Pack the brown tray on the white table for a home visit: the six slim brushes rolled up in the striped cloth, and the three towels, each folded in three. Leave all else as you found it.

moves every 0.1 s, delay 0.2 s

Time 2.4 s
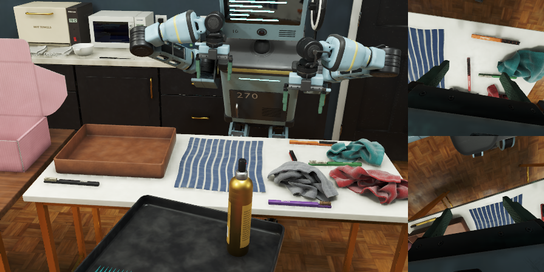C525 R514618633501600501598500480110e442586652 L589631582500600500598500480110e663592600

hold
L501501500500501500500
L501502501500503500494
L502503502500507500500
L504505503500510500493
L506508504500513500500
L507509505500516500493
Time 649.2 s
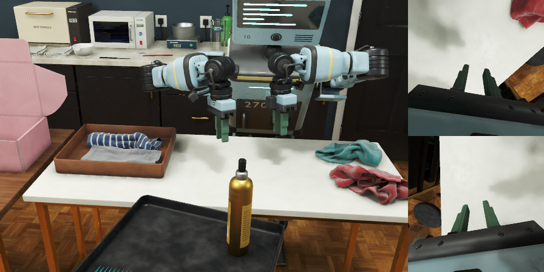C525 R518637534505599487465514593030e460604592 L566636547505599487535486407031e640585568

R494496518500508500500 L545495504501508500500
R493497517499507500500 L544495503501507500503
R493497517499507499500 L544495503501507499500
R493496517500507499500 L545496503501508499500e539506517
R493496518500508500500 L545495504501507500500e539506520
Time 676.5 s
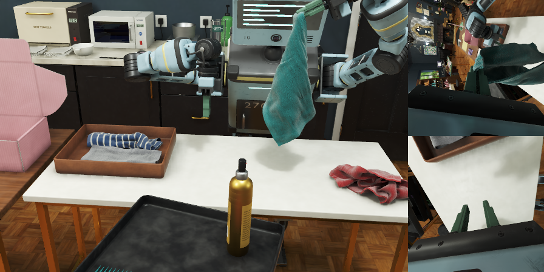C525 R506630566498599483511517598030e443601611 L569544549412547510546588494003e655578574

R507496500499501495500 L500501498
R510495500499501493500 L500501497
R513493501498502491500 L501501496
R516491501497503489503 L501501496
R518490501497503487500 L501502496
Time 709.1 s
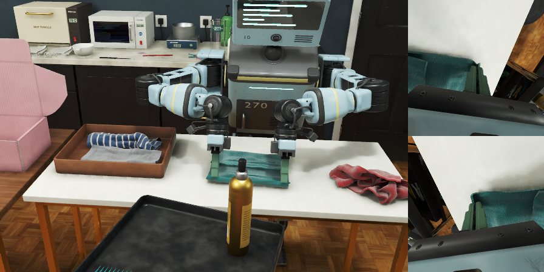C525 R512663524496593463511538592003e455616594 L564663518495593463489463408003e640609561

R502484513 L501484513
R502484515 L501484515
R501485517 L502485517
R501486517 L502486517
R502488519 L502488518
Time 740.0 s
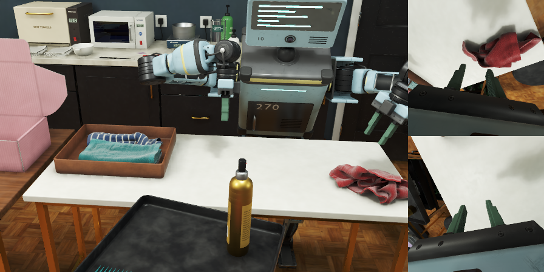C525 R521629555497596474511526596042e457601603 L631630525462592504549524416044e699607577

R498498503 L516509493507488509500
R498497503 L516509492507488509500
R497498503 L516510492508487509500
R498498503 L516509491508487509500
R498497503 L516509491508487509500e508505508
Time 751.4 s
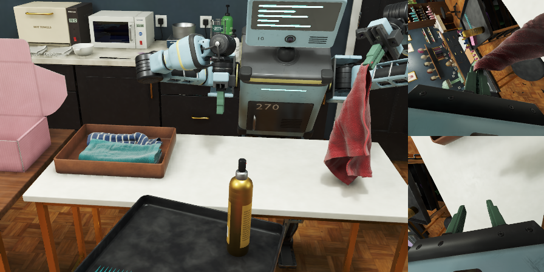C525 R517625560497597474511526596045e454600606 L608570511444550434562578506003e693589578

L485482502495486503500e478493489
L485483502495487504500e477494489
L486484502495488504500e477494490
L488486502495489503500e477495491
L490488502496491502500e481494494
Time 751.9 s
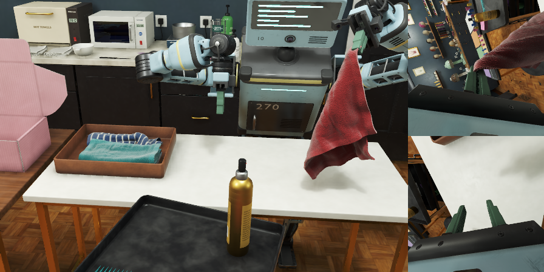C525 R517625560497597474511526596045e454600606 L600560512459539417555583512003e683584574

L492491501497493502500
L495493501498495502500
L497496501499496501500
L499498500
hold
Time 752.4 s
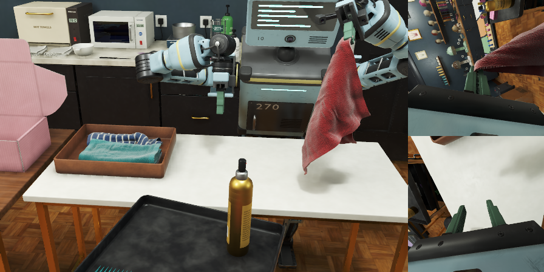C525 R517625560497597474511526596045e454600606 L595555513471531410549586514003e674581571

hold
L500500500
hold
hold
hold
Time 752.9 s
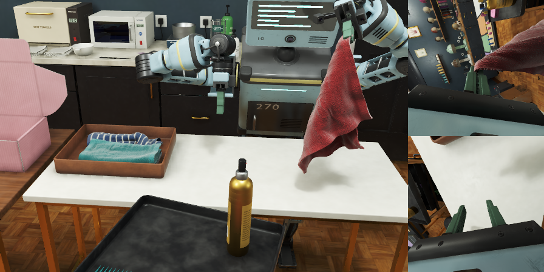C525 R517625560497597474511526596045e454600606 L594554513472531409548586515003e673580572

hold
hold
hold
hold
hold
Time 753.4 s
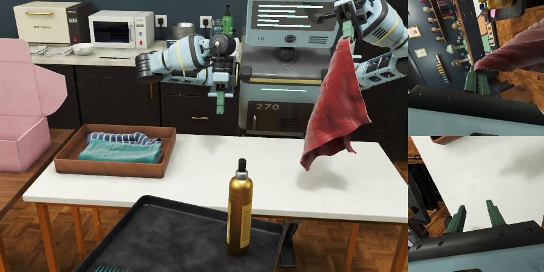C525 R517625560497597474511526596045e454600606 L594554513472531409548586515003e673580572

hold
hold
hold
hold
hold
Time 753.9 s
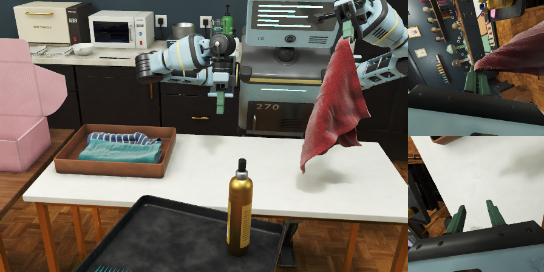C525 R517625560497597474511526596045e454600606 L594554513472531409548586515003e673580572

hold
hold
hold
hold
hold
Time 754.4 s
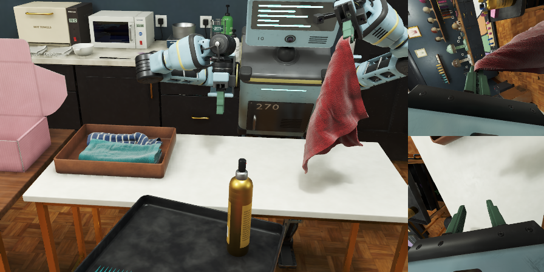C525 R517625560497597474511526596045e454600606 L594554513472531409548586515003e673580572

hold
hold
hold
hold
hold
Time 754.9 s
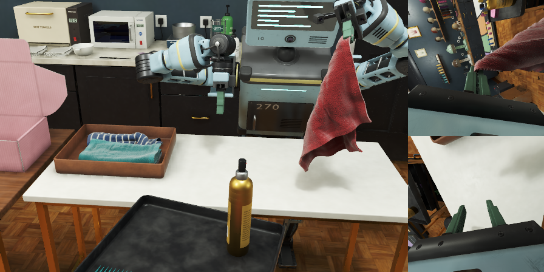C525 R517625560497597474511526596045e454600606 L594554513472531409548586515003e673580572

hold
hold
hold
hold
hold
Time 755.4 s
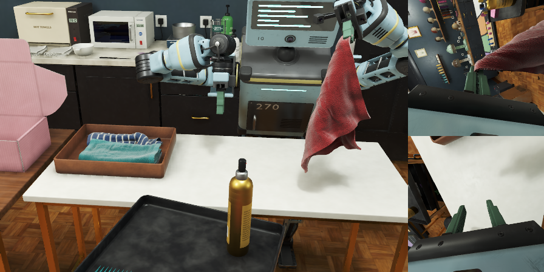C525 R517625560497597474511526596045e454600606 L594554513472531409548586515003e673580572

hold
hold
hold
hold
hold
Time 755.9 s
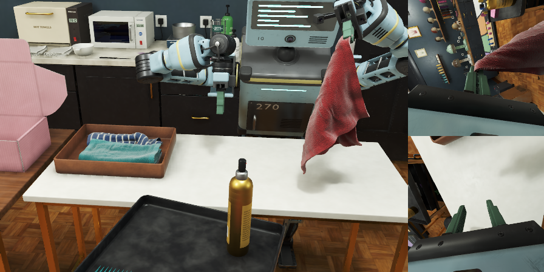C525 R517625560497597474511526596045e454600606 L594554513472531409548586515003e673580572

hold
hold
hold
hold
hold
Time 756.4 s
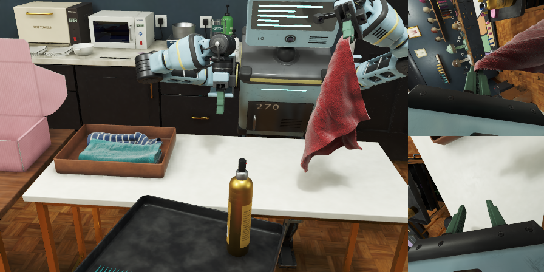C525 R517625560497597474511526596045e454600606 L594554513472531409548586515003e673580572

hold
hold
hold
hold
hold
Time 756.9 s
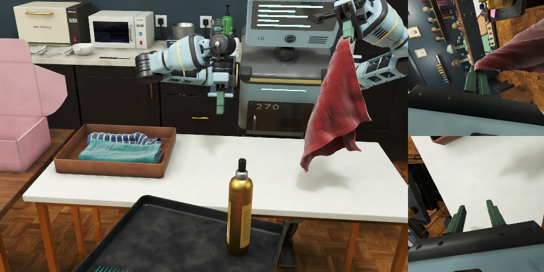C525 R517625560497597474511526596045e454600606 L594554513472531409548586515003e673580572

hold
hold
hold
hold
L499500500499501499500
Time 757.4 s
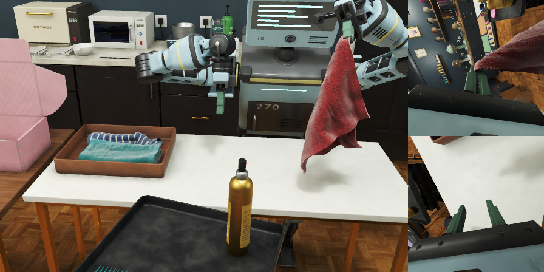C525 R517625560497597474511526596045e454600606 L594554513472531409548586515003e673580572

L499499501498502498500
L499499501497503496500
L498499502496504495500
L496499503495506493500
L496498503493508492500
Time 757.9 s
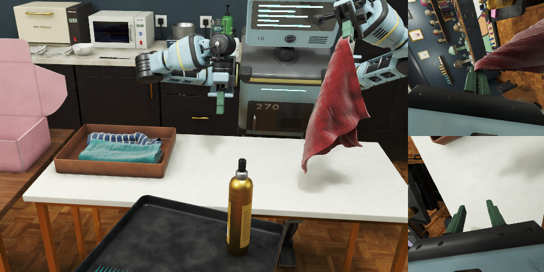C525 R517625560497597474511526596045e454600606 L594554513471529409552585511003e674581572

L496497503492509490500
L495497504491510489500
L494498504491511488500
L495498504490511488500e510502504
L495498505490510488500
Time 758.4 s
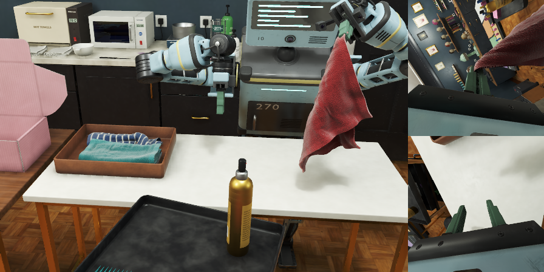C525 R517625560497597474511526596045e454600606 L592553515462523410565576492003e677582572

L495498505491510488500
L494498505491511488500
L494498504491511488500
L495498505491510489500
L495498505490510489500
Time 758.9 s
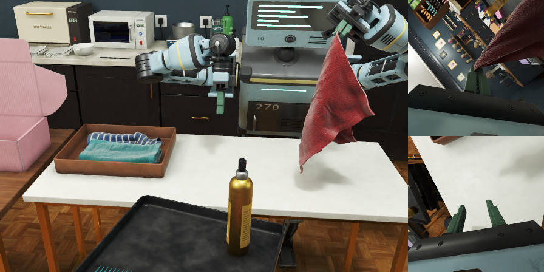C525 R517625560497597474511526596045e454600606 L589552517449517416576556466003e682584573

L495498505490511488500
L495498505491510488500
L495499505491510488500
L495499505490510488500
L495499505490511488500e504499503
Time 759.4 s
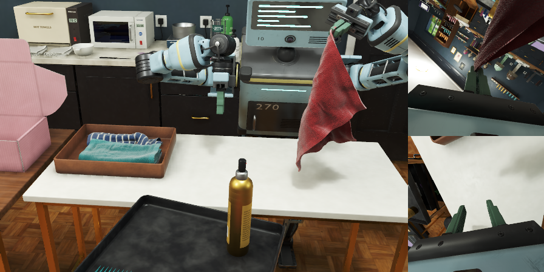C525 R517625560497597474511526596045e454600606 L586551520437515424576531443003e684586574

L495499505491511488500
L495499506491510488500
L495500506491510488500
L495500505490510488500
L495499505490511488500
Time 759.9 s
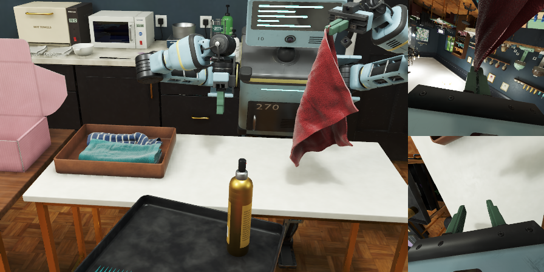C525 R517625560497597474511526596045e454600606 L584550523427517434567503426003e685586575

L495500506491511488500
L496500506491510488500
L496500505491510488500
L495500505490510488500
L495500505490511488500
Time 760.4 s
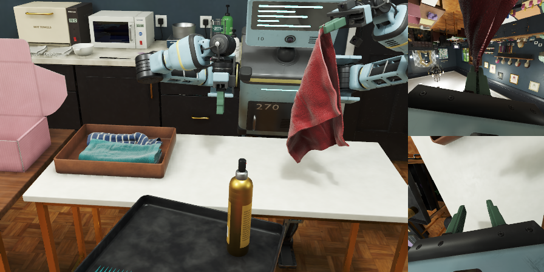C525 R517625560497597474511526596045e454600606 L581550526419523446549476416003e683586573

L496500506491511488500
L496500506491510489500
L496500505490510489500
L497500505490510488500e491493499
L497500505491510488500e491492500
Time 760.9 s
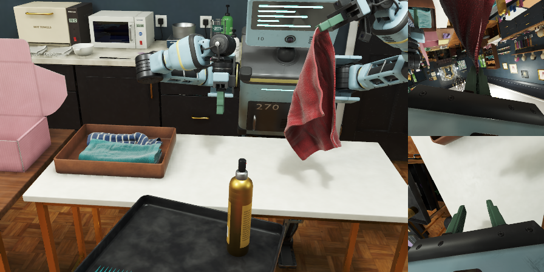C525 R517625560497597474511526596045e454600606 L579550529416532457525453415003e679585571

L497500505492509489500
L497501504493508490500
L498500503493507492500
L498500503495506494500
L499500502496504496500
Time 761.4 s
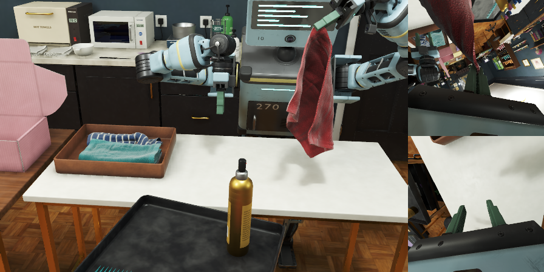C525 R517625560497597474511526596045e454600606 L577550532417543466500437422003e674582571

L499500501497502497500
hold
hold
hold
hold
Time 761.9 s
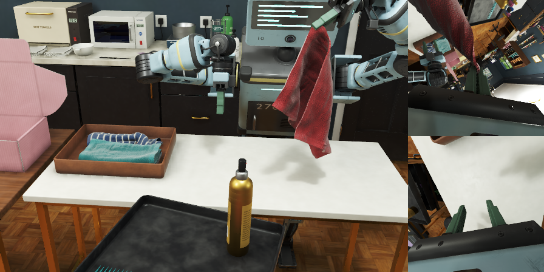C525 R517625560497597474511526596045e454600606 L577550533418547468490432427003e671581571

hold
hold
hold
hold
hold
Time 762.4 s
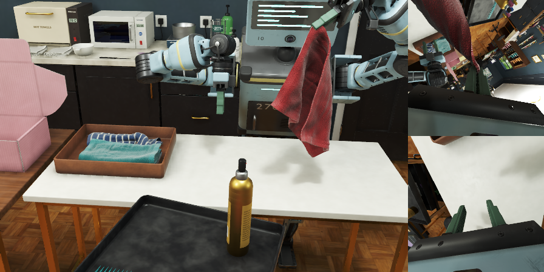C525 R517625560497597474511526596045e454600607 L577550532418547468490432427003e671581571

hold
hold
hold
hold
hold
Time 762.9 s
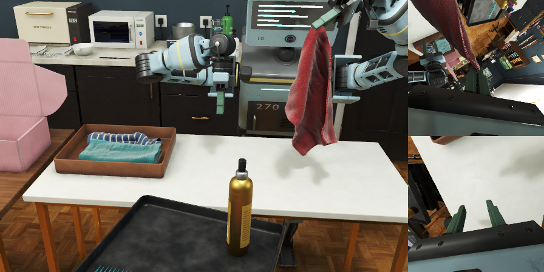C525 R517625560497597474511526596045e454600607 L577550532418547468490432427003e671581571

L500500501
hold
hold
hold
hold
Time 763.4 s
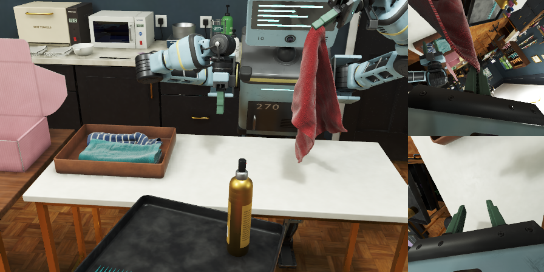C525 R517625560497597474511526596045e454600606 L577550533418547468490432427003e671581571

hold
hold
hold
hold
hold
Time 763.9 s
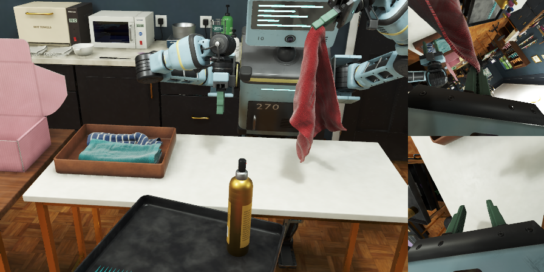C525 R517625560497597474511526596045e454600606 L577550533418547468490432427003e671581571

hold
hold
hold
hold
hold
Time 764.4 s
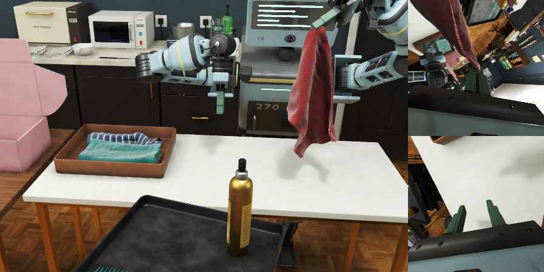C525 R517625560497597474511526596045e454600606 L577550533418547468490432427003e671581571

hold
hold
hold
hold
hold
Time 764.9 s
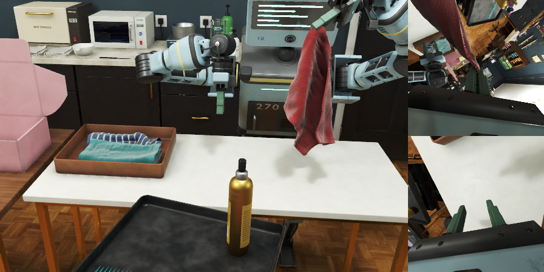C525 R517625560497597474511526596045e454600606 L577550533418547468490432427003e671581571

hold
hold
hold
hold
hold
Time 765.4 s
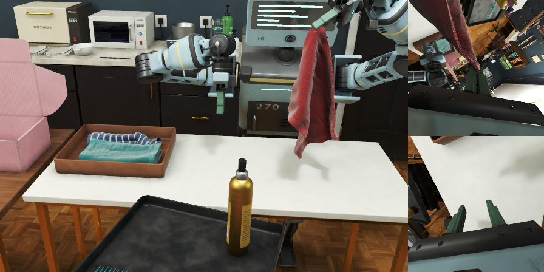C525 R517625560497597474511526596045e454600607 L577550533418547468490432427003e671581571

hold
hold
hold
hold
hold
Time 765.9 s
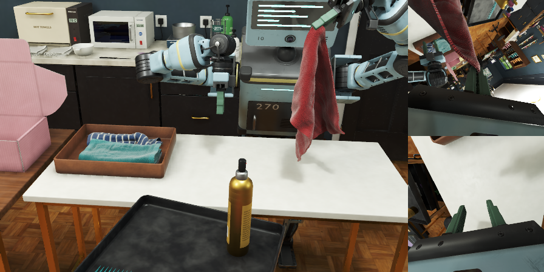C525 R517625560497597474511526596045e454600606 L577550533418547468490432427003e671581571

hold
hold
hold
hold
hold
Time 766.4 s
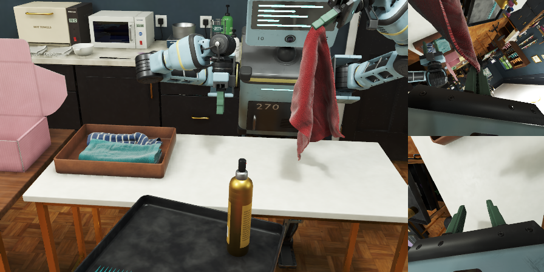C525 R517625560497597474511526596045e454600606 L577550533418547468490432427003e671581571

hold
hold
R501499500500501499500
R502498499500501497500
R504497498500500494500
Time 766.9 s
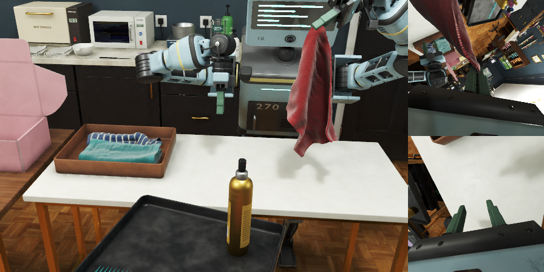C525 R517625560497597474511526596045e454600607 L577550533418547468490432427003e671581571

R505497497499501491500
R507495496499501489500
R508494496499501487500
R509493495499501485500
R510493495499501484500
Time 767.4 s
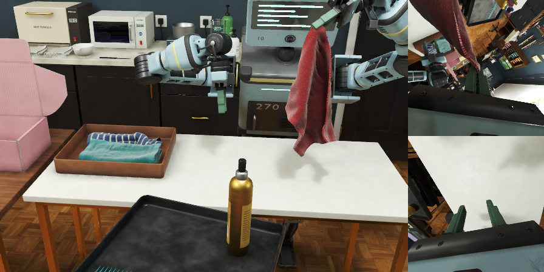C525 R519623559509596473516525595045e453602608 L577550533418547468490432427003e671581571

R510493494498502484500
R510492494498502484500
R510492495499501484500
R510492495499501485500
R510492495498501485500e495506508
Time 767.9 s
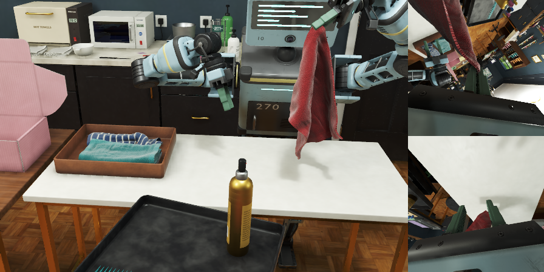C525 R525620556535589470526522594045e450607612 L577550533418547468490432427003e671581571

R509491494498501484500e494507509
R509491495499501484500e494508509 L500500500
R509491495499502484500
R509491494499502484500
R509491494498501484500
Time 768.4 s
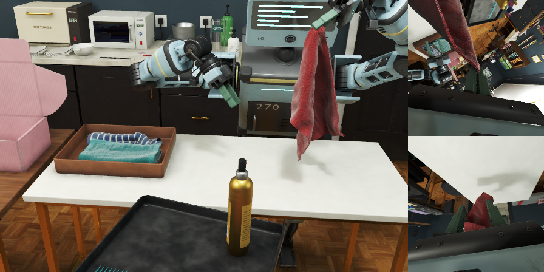C525 R530615553558574467533516593045e447611616 L577550533418547468490432427003e671581571

R508491494498501484500
R508491495499501484500
R508491495499501485500
R508492495499501486500
R507493496499501488500
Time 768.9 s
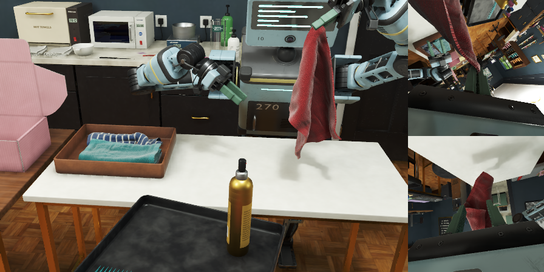C525 R535610550576553463539507592045e445616619 L577550533418547468490432427003e671581571

R505494497499501490500
R503495498499501493500
R502497499499500496500
R501498499499500498500
hold
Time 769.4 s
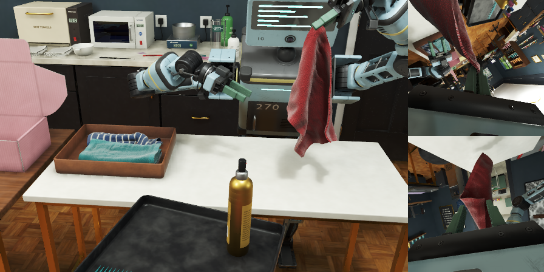C525 R538607548585536461542500591045e444620620 L577550533418547468490432427003e671581571

hold
hold
hold
hold
hold
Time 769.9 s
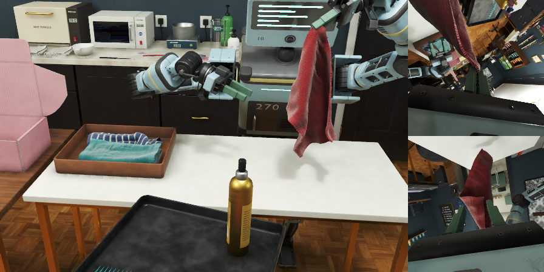C525 R538606547585534460542500591045e444620620 L577550533418547468490432427003e671581571

hold
hold
hold
hold
hold
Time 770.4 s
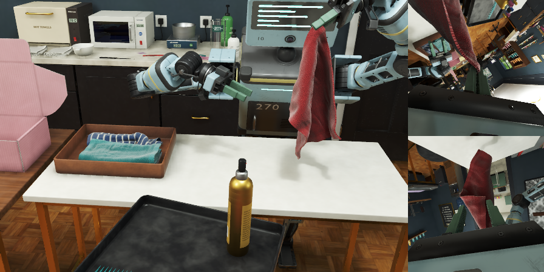C525 R538606547585534460542500591045e444620620 L577550533418547468490432427003e671581571

hold
hold
hold
hold
R501500500500501500500
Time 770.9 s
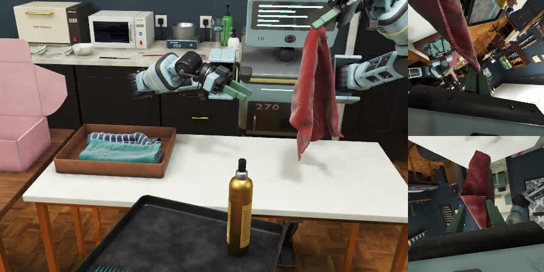C525 R538606547585534460542500591045e444620620 L577550533418547468490432427003e671581571

R502500500 L501500499500499500500
R502500500500502500500
R503500499 L501500498500498500500
R503500499500502500500 L501500498
R504500499500503499500 L501500498500498499500
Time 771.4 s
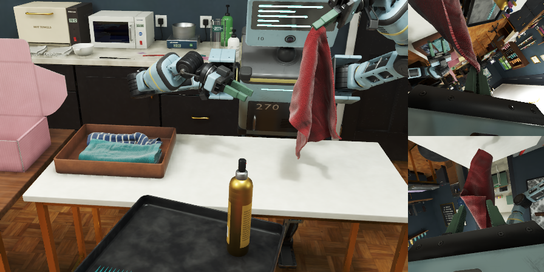C525 R539606547584534458544500590045e444620620 L577551532418547467491432427003e672581571

R505500499500504499500 L502500498500497500500
R505500499500504500500 L501500498500496500500
R506500499500504500500e501493499 L502500497499496500500
R507500498500504500500 L502499497499496500500
R507500498500505500500 L503500497500496500500
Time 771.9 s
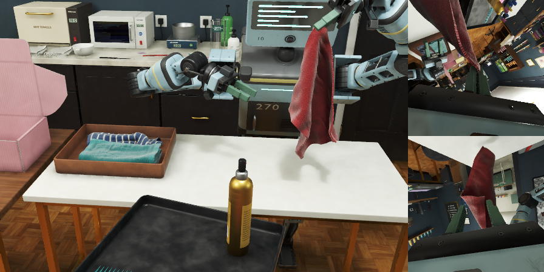C525 R541606546582534453549500587045e444619620 L577551531420547462495433426003e672580571

R508500498500505500500 L503500496500495500500
R508500498500505500500 L502500495500494500500
R508500498500506500500 L502500496500494500500
R507500498499506499500 L502501496500495500500
R508500498500506499500 L503501496500495500500e499501499
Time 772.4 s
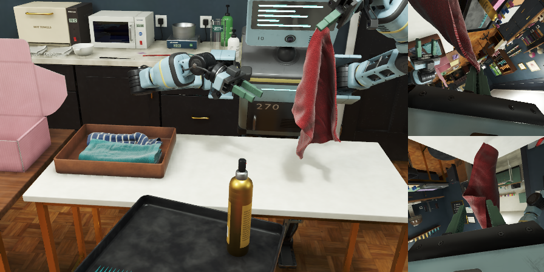C525 R545606545577534446557500582045e445616618 L579551529424547455502432426003e673579572

R508500498500506500497 L503500496500494500500e498502498
R508500498500506500500 L503500496500494500500
R508500498500506500500 L503500496500495500500
R508500498500505500500 L503500495500495500500
R508500498499505500500 L503500495499494500500e498501499
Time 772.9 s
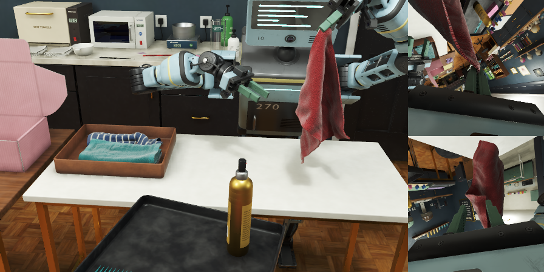C525 R550606544570533437567500575042e447614614 L580551527429547448509433427003e673579572

R508501498499506500500e506494491 L502500496499494500500
R508500498500506500500 L502501496500494500500
R508499499500506500500 L503500496500494500500
R508499499500506499500 L503500497500495500500e498499499
R508500498500506499500 L503500496500495500500e498501498
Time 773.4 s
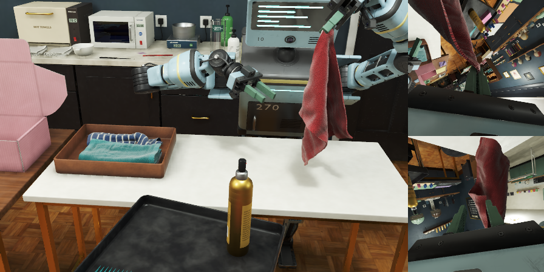C525 R554606543563533430574500567042e450612609 L581551524435547440517432428003e672578572

R507500498500506500500 L502501496500494500500
R508501498500506500500 L503501496500494500500
R508500498499505500500 L503500496500495500500e497501499
R507500498500505500500 L503500496500495501500
R506500499500505500500 L502500496500495500500
